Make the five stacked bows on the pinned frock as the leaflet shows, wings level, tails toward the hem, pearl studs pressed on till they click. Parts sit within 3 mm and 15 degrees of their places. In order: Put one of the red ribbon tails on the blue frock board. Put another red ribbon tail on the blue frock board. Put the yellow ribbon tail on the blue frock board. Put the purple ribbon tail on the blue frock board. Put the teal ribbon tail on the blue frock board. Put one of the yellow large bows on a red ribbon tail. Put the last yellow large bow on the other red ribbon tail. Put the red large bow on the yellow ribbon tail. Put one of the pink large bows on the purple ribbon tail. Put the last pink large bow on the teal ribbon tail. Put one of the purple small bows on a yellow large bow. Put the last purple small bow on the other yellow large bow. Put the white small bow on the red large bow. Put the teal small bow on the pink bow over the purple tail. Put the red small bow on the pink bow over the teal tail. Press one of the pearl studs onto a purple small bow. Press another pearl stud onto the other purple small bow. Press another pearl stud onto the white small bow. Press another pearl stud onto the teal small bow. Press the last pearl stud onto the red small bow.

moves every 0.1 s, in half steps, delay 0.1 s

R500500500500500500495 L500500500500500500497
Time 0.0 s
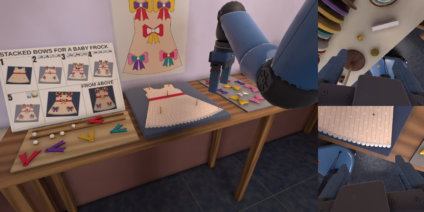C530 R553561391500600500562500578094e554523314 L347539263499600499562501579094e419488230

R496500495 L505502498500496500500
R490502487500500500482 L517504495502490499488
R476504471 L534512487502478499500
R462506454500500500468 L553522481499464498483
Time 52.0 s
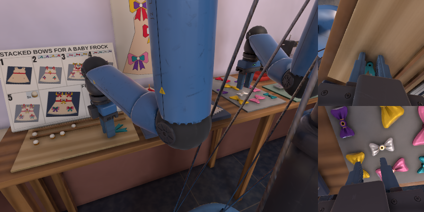C530 R599581436500600500592500539037e600542359 L454593365500600500435500576024e509541309

hold
hold
hold
hold
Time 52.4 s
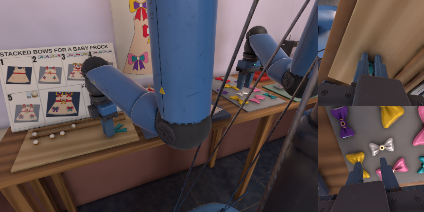C530 R599581436500600500592500539037e600542359 L454593366500600500436500577014e509541309

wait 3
L500486500
L503472501
L506450504
L512436508500504500500
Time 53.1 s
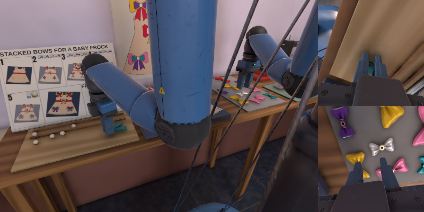C530 R599581436500600500592500539037e600542359 L454589366500600500436500577014e509541309

L533452520500522500500
L557476534500544500500
L576490543500556500500
L586496549501562497500
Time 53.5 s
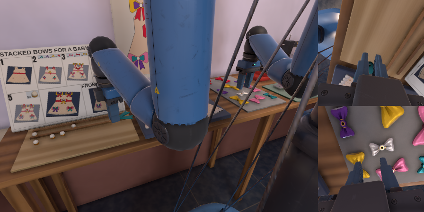C530 R599581436500600500592500539037e600542359 L461580370499600500450500587014e508541308

L591500552501564497500
L591500552501564497500
L590500554501564497500
L589500552499564498500
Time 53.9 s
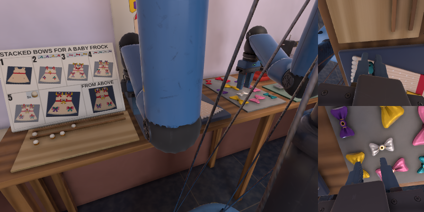C530 R599581436500600500592500539037e600542359 L481580381499600500496500600014e504541308

L591498552499566498500
L589498552501566497500
L589500552501562497500
L589500552501558497500
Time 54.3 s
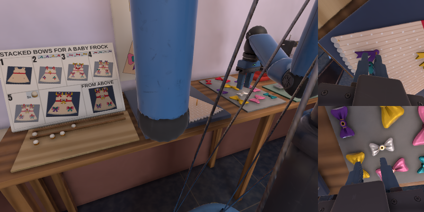C530 R599581436500600500592500539037e600542359 L500579393499600500544501590014e500542316

L589498552501560497500
L588498551502562499500
L580498547500556500500
L568498540499548498500
